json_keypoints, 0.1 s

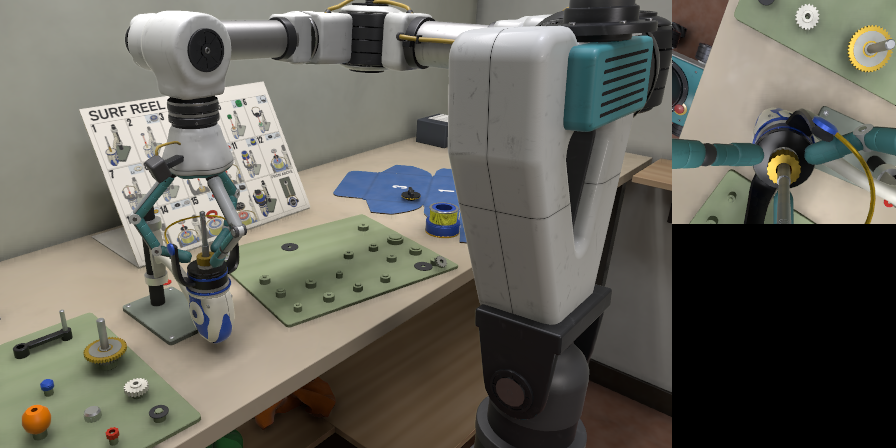R 401 154 113, 0 0 -100, 99 -10 0, 35, tips 0 -24 168, 21 12 168, -21 12 168. Camera -204 550 486, 63 -67 -39, -73 -69 1
{"arm": {"points": [400.9, 153.6, 233.2, 373.4, 157.1, 113.2, 428.1, 151.3, 113.1], "thumb": [0.0, -23.7, 167.5], "index": [20.8, 12.3, 167.6], "middle": [-20.8, 11.6, 167.7]}}

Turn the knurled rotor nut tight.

{"arm": {"points": [400.9, 153.7, 227.7, 373.5, 157.2, 107.7, 428.0, 151.4, 107.6], "thumb": [0.0, -24.1, 167.5], "index": [20.8, 12.4, 167.8], "middle": [-21.3, 11.9, 168.1]}}
